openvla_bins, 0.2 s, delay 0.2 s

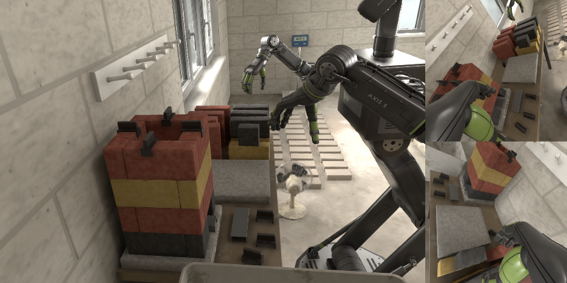R 201 -243 1466, 7 90 44, -79 31 -52, 65, tips 15 7 125, 21 87 126, 4 87 125, -12 88 122, -27 90 109. L 221 -25 825, 6 89 45, 55 34 -76, 96, tips 15 12 123, 21 -106 124, 4 -106 125, -13 -107 122, -28 -104 102. Base. Camera 813, -7 -89 -44

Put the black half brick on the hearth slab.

124 142 133 126 101 114 175 128 128 128 128 128 128 128 128 128 128 128 128 128 128 128 128 128 128 128 128 128 255 128 128 128 128 128 128 128 128 128 128 128 128 128 128 128 128 128 128
